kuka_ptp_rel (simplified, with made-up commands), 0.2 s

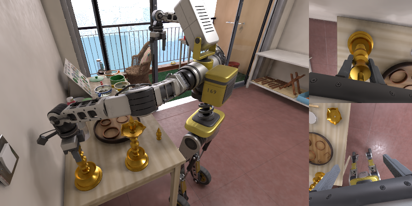R joints 135 19 -103 83 -48 98 -117, 400 -55 417, 0 0 -100, 0 -100 0, 110. L joints 45 111 -66 78 109 -76 28, 218 673 169, 0 0 -100, 87 -49 0, 37. Torso joints 467. Base. Camera -308 772 689, 57 -62 -54, -75 -66 -2

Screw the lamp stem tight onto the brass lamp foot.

L: PTP_REL {A1 1.48, A2 -0.18, A3 -0.68, A4 0.07, A5 -0.73, A6 -0.45, A7 -17.56}
L: GRIP(27.1)
